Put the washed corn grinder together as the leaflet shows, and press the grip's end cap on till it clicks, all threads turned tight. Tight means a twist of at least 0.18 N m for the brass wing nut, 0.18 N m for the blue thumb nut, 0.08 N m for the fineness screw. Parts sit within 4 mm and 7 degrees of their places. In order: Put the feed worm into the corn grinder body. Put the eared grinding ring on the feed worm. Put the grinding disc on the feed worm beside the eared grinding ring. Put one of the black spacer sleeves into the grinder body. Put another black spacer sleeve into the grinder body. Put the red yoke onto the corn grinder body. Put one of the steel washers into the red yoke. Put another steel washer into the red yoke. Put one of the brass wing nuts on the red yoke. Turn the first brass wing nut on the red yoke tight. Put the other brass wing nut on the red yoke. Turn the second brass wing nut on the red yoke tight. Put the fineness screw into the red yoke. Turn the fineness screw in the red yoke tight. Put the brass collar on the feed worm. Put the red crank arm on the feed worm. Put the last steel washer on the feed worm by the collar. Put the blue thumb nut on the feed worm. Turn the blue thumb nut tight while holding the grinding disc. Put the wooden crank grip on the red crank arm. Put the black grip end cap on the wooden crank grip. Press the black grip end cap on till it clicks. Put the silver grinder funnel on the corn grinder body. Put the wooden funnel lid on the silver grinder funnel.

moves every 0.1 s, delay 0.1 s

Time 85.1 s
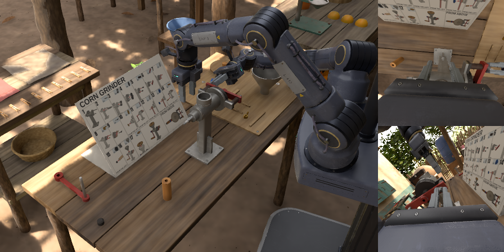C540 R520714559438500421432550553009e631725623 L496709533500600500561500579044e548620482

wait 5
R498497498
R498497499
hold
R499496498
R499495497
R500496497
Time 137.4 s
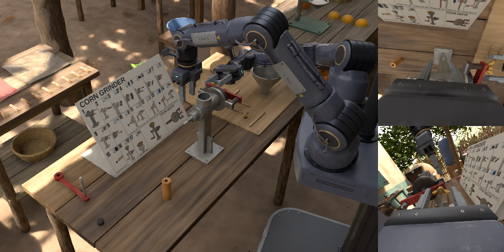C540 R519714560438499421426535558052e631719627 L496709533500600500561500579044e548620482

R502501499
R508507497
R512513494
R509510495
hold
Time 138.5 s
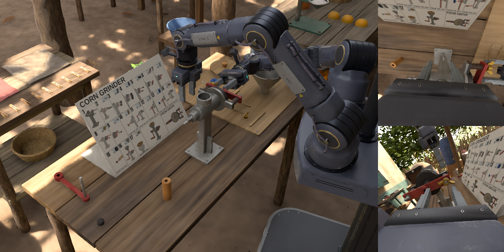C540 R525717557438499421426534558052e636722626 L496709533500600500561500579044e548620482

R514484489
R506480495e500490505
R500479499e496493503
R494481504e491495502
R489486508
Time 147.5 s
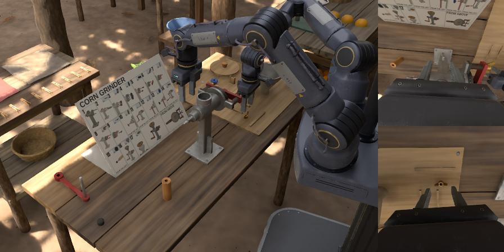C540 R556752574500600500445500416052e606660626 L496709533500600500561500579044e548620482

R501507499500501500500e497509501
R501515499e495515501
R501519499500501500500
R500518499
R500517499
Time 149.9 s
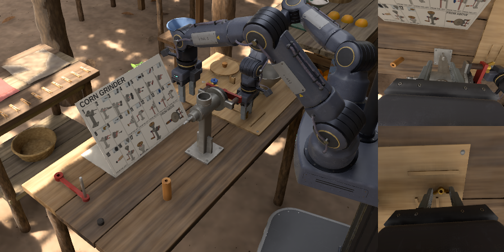C540 R556761574500600500444500417041e603667626 L496709533500600500561500579044e548620482

R503471500483512512500
R502474500478515513500
R501477499476515513500
R500479496476515512500e558521514
R500479495475515511500
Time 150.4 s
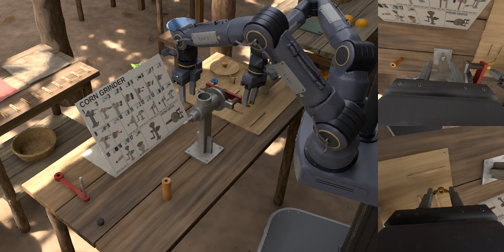C540 R557746574477592469431462439041e634667636 L496709533500600500561500579044e548620482

R500479494473513510500
R499479494473512509500
R498479492473511508500
R498478490472511507500
R498476487471509506500
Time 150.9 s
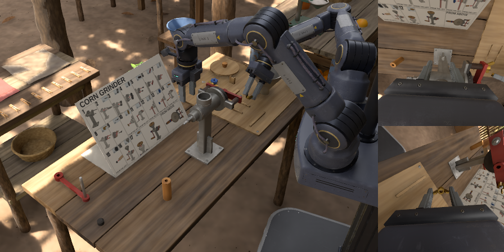C540 R557736571455567441429433478041e654684636 L496709533500600500561500579044e548620482

R498476484471507506500
R497474480470506505500
R495471475470505505500
R491470465472503504500
R487471457475502503500
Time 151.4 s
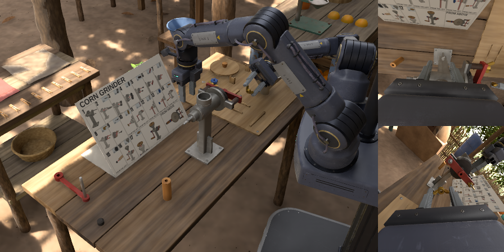C540 R555722563440523423437428528041e665712628 L496709533500600500561500579044e548620482

R486480460484501502500
R487491471492500501500
R493497484
R498499493
hold
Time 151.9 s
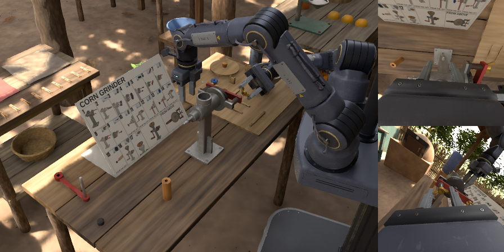C540 R548713546439500421439436547041e655725623 L496709533500600500561500579044e548620482

R501499499
hold
R499499498
R498499497
R497500495500501500500
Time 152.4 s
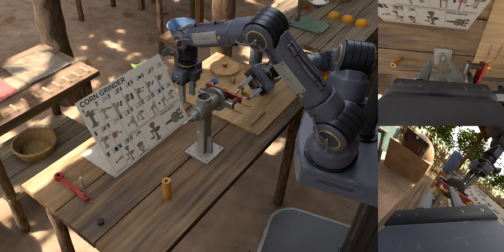C540 R548713546439500421439436547041e655725624 L496709533500600500561500579044e548620482

R496500493
R496499492
R496499493
hold
hold
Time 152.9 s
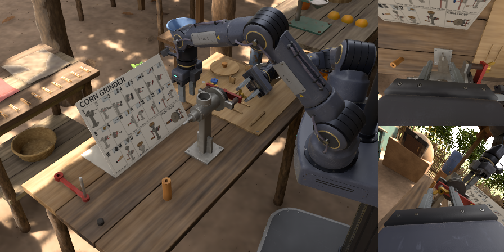C540 R545713543438500421439436547041e651724625 L496709533500600500561500579044e548620482

hold
R498499495
R495499492
R496500494
Re497498501
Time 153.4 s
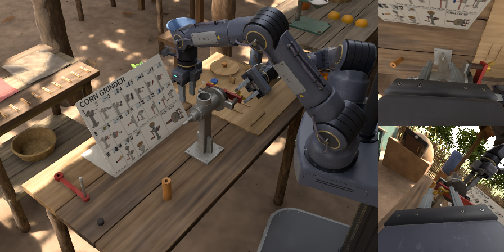C540 R544713541438500421439436547041e648724625 L496709533500600500561500579044e548620482

hold
hold
R499499498490500487500
R499499498479500474500
R499499498474500468500
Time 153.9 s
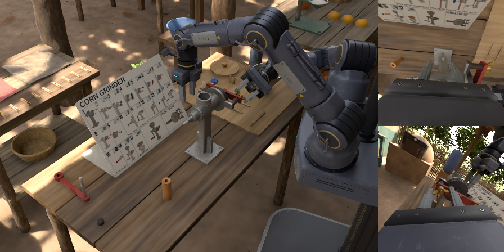C540 R544713541439500421432449553041e648722626 L496709533500600500561500579044e548620482

R499499498476500470511
R499500498485500480500
hold
R500499499
R501497500
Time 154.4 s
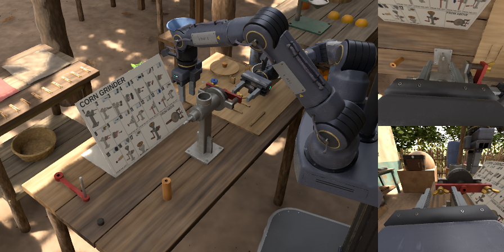C540 R544713541439500421421491561052e646717629 L496709533500600500561500579044e548620482

R500490502500501500500
R499483504e499495502
R500486503e500498501
hold
hold
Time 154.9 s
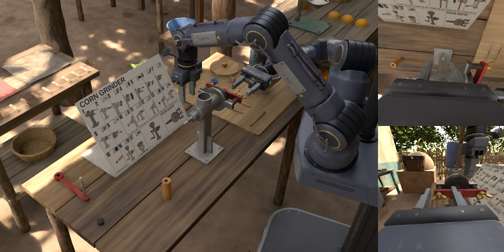C540 R543708542438500421422492562052e646715630 L496709533500600500561500579044e548620482

hold
R492496507
R485494514
R483500515
R484508512e492508496
R488514508e495512494
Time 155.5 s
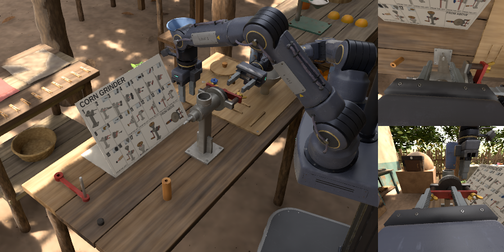C540 R538708547438500421422492562052e644716629 L496709533500600500561500579044e548620482

R494517504e499514493
R501519499e504514493
R507518494e507512493
R513511489e510507496
R516503487e510501499
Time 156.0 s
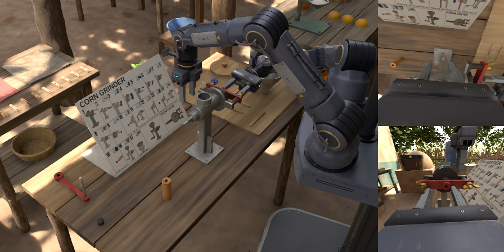C540 R536716549438500422422492562052e644723626 L496709533500600500561500579044e548620482

R516495487e507494503
R514487488e503489506
R508481492e498485508
R501478497e493484508
R493481504e491488506
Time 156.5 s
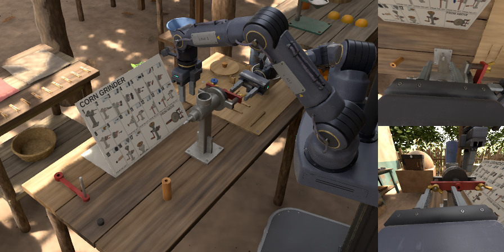C540 R542713544438501422422491562052e647719628 L496709533500600500561500579044e548620482

R488487509e490494503
R485496512e491501499
R484504513e492507497
R488513509e495513494
R494519504e500516492
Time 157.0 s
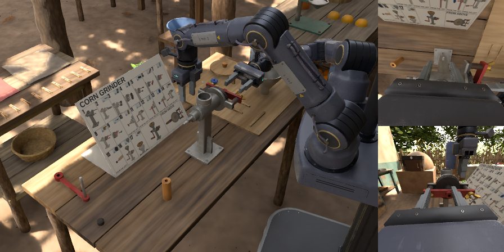C540 R536709548438500421421492561052e642717629 L496709533500600500561500579044e548620482

R502519498e505514492
R508517493e508512493
R513510489e509507496
R516503487e509501499
R515493487e506493504
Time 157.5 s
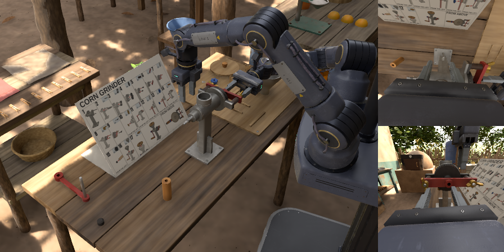C540 R537717547438500422422492562051e645723625 L496709533500600500561500579044e548620482

R514486488e502488506
R507481493e497485508
R500478499e493484508
R492482505e490488506
R487488509e489495503
